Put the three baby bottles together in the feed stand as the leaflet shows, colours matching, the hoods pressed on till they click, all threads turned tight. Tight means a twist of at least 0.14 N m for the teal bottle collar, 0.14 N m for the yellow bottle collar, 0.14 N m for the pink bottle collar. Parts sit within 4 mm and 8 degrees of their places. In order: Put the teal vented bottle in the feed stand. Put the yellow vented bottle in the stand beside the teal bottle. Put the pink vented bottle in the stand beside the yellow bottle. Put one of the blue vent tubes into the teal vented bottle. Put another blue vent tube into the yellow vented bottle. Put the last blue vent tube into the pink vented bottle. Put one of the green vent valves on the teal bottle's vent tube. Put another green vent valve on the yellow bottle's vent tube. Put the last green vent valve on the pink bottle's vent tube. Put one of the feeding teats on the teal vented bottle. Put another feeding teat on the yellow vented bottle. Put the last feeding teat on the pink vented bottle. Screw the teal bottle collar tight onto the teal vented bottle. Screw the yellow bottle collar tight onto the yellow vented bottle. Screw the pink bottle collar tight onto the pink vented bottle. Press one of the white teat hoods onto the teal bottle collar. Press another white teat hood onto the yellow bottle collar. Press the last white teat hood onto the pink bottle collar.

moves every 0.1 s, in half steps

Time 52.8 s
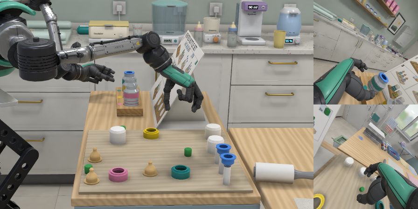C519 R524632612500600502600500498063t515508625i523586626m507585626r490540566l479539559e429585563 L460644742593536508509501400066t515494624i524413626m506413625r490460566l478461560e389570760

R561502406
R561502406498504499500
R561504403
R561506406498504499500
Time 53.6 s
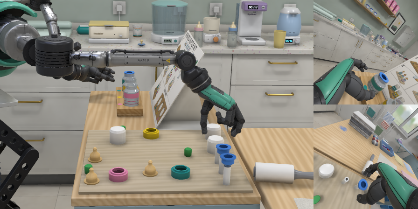C519 R548636575499600501600501494063t515508625i523586626m507585626r490540566l479539559e440584569 L461644742593536509509501400066t515494624i524413626m506413625r490460566l478461560e389570760

R511520483
R502516497
R500510500
R499504502
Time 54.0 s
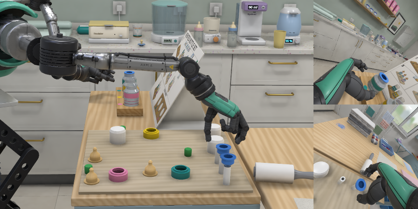C519 R550639573500600500600500494063t515508625i523586626m507585626r490540566l479539559e441584570 L461644742593536508509501400066t515494624i524413626m506413625r490460566l478461560e389570760

R501502503
hold
R500500500
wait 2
R499500502
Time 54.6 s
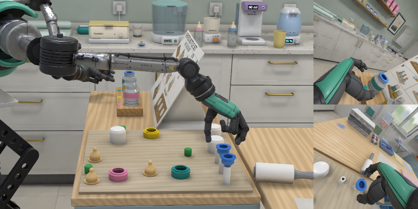C519 R550640573500600500600500494063t515508625i523586626m507585626r490540566l479539559e441584570 L461644742593536508509501400066t515494624i524413626m506413625r490460566l478461560e389570760

hold
hold
hold
R502512497t500503500i500496500m500494500
R503526495t500509500i500490500m500489500
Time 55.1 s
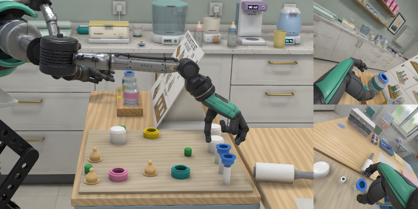C519 R550641573500600500600500494062t515508625i523585626m507584626r490540566l479539559e442584570 L461644742593536508509501400066t515494624i524413626m506413625r490460566l478461560e389570760

R502526497t500510500i500489500m500488500
R500516500t500509500i500490500m500494500
Rt500503500m500496500
Rt500504500
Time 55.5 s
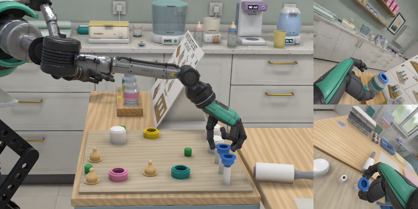C519 R550645572500600500600500494040t515518625i523572626m507573626r490540566l479539559e442584571 L461644742593536508509501400066t515494624i524413626m506413625r490460566l478461560e389570760

R498500499t500501499i500498499
Rt501507499i500497499m500497499r500500499
R500496500t500503500i501500500m500500499r500499500
R500476500t500502500m500499500
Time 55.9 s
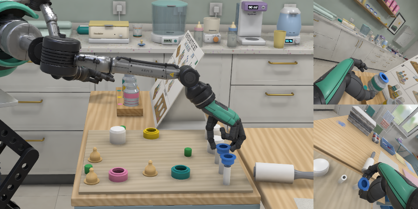C519 R550645572500600500600500494036t515521625i524571625m507571625r490540566l479539559e442584571 L461644742593536508509501400066t515494624i524413626m506413625r490460566l478461560e389570760

R500450500t500505499i500498499m500497499r500500499
R497422505t500509498i499495499m500494499r500500497l500500498
R492406516t500506499i499497500m500496499l501500497
R477418545m500496499r500500497
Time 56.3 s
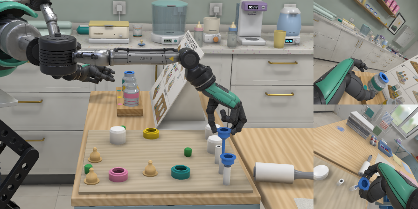C519 R550630574500600500600500494034t515522624i524570625m507571625r490540564l479539557e441583570 L461644742593536509509501400066t515494624i524413626m506413625r490460566l478461560e389570760

R463442576t500504500r500500497l501501497
R455464595t500503500i500499500m500497500r500501498e478508485 Le498500499
R452478603t500502500m500498500l500501499e483508489
R451488604l500500501e490508493 Le498500499
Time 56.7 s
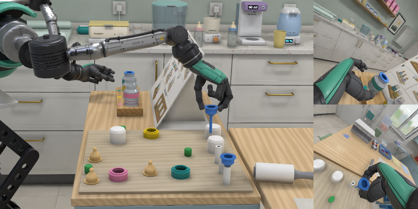C519 R541622591501600500600499494035t515521625i524570626m507570626r490540561l479540555e436584567 L460645742593536508509501400066t515494624i524413626m506413625r490460566l478461560e389570760

R451490607r500501501
R451496604t500502499i500500499r500500502l500500502
R451496604m500499499
R453494606
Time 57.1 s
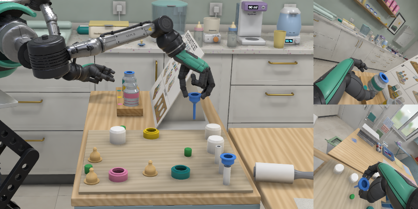C519 R531620613501600500600499494035t515520624i524570625m507571626r491541563l479540557e436584567 L461644742593536509509501400066t515494624i524413626m506413625r490460566l478461560e389570760

R451496607t500502500r499500501l500500501
R450496606t501506499i500498500m499497499
R451494604t501510499i500496500m499494499r500501498l500500499
R452494603t501512498i499495500r500500497l500500498
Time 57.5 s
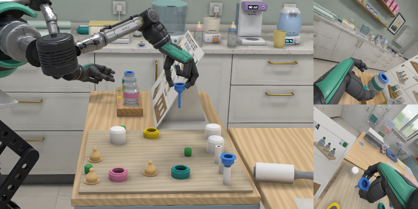C519 R521619635500600500600500494034t515522624i524570625m506570625r490541563l479540557e442583570 L461644742593536509509501400066t515494624i524413626m506413625r490460566l478461560e389570760

R452494603t500510498r500500497e544488539
R451494604t500507499r500500497l501501498e549486545
R451492604t499504499i500498499m500496499l501501498e549482553 Le503498499
R451496604t499502500i500499500m501497500r500501498l500501498e552486559
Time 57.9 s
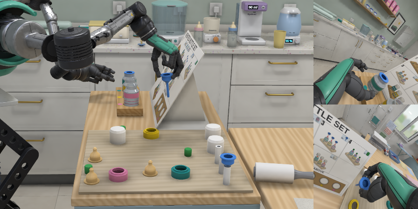C519 R511618656500600500600500494031t515523624i523568625m506569625r490541559l479541554e451580580 L461645742593536508509501400066t515494624i524413626m506413625r490460566l478461560e390569759

R452494603t499502500r500501500l500500499e552486566
R452494603t500502500i500501500m500498499r500500502l500499501e550482575
R452492603l501499502
R451492604t500502500r500499503l500499503
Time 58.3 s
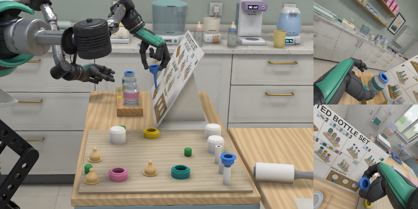C519 R501616678500600500600500494033t515522625i524569625m506570625r490541560l479540554e461577595 L461644742593536509509501400066t515494624i524413626m506413625r490460566l478461560e389570760

R451494604
R451494604t500501500m500499500r500500502l500500502
R452496603e523484605
R452498603502500501500r500500501e514480604
